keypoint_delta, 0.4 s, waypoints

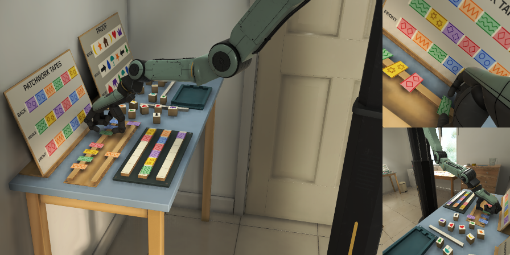R -274 755 1514, -1 100 0, -99 -1 16, 26, tips 22 25 128, 22 88 130, 8 52 89, -13 49 79. Base. Camera 1565, 1 43 90, 100 -3 0

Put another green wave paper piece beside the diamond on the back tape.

R500504500504500499495500501t500500500i500499500m500500499r500500500 B500500500
